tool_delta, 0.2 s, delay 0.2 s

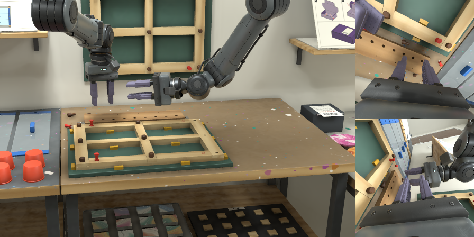R -136 473 1595, -99 9 9, -9 -100 1, 26. L -233 519 1635, 0 100 0, -91 0 -41, 42. Base. Camera 608, 1 33 94, 100 -2 0

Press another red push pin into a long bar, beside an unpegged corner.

R500499498500500500500 L501498500 B460434397
